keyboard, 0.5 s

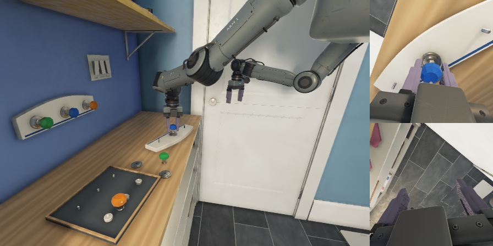R 313 246 1075, 0 100 0, 83 0 56, 94. L -57 350 847, 0 100 0, -98 0 -20, 36. Base. Camera 405, 1 35 94, 100 -2 0

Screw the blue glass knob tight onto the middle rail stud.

L> z13
